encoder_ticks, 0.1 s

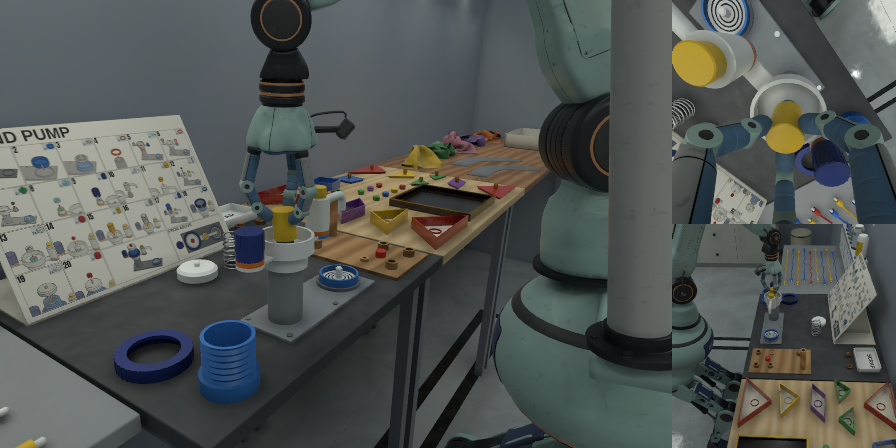R joints -31 7 119 -11 46 -71, 331 185 178, 3 -4 -100, -32 95 -5, 27, tips 0 -21 146, 20 11 146, -18 11 146. Torso joints 213. Base. Camera -79 701 376, 50 -81 -31, -84 -54 4
1700,2131,3401,1919,2568,1246,27,0,-21,146,20,11,146,-18,11,146,213,0,0,2048

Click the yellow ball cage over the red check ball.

1689,2123,3414,1896,2553,1276,13,0,-8,141,4,2,139,-2,2,138,213,0,0,2048
